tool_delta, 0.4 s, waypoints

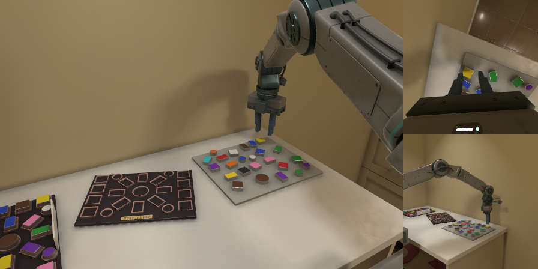R 205 410 854, 3 100 5, 79 1 -61, 35. Base. Camera 469, 0 45 89, 100 1 0

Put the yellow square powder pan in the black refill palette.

R496492520496500556500
